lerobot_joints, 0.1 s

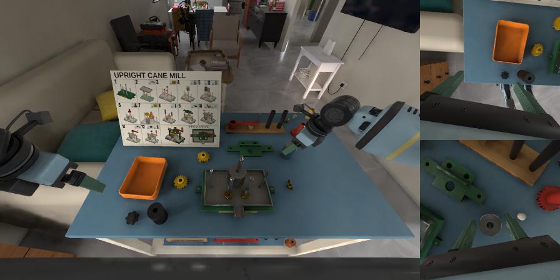R joints 98 57 -80 95 83 -71 -7, 555 -313 58, 19 20 -96, 70 -72 -1, 61. L joints 117 80 -79 143 93 -92 53, 342 311 185, 16 -2 -99, -18 -98 -1, 110. Torso joints 423. Base. Head 0 48. Camera 184 0 509, 67 0 -74, 0 -100 0
{"right_j1.pos": 97.8, "right_j2.pos": 57.4, "right_j3.pos": -79.7, "right_j4.pos": 95.5, "right_j5.pos": 83.1, "right_j6.pos": -71.3, "right_j7.pos": -7.2, "right_grip.pos": 55, "left_j1.pos": 117.3, "left_j2.pos": 79.9, "left_j3.pos": -79.4, "left_j4.pos": 142.7, "left_j5.pos": 92.7, "left_j6.pos": -92.1, "left_j7.pos": 52.7, "left_grip.pos": 100, "t1.pos": 422.7, "forward.pos": 0.0, "left.pos": 0.0, "turn_left.pos": 0.0, "pan.pos": 0.0, "tilt.pos": 48.0}

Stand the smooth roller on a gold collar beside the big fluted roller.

{"right_j1.pos": 97.8, "right_j2.pos": 57.4, "right_j3.pos": -79.7, "right_j4.pos": 95.5, "right_j5.pos": 83.1, "right_j6.pos": -71.4, "right_j7.pos": -7.2, "right_grip.pos": 19, "left_j1.pos": 117.3, "left_j2.pos": 79.9, "left_j3.pos": -79.4, "left_j4.pos": 142.7, "left_j5.pos": 92.7, "left_j6.pos": -92.1, "left_j7.pos": 52.7, "left_grip.pos": 100, "t1.pos": 422.7, "forward.pos": 0.1, "left.pos": -0.1, "turn_left.pos": 0.0, "pan.pos": 0.0, "tilt.pos": 48.0}
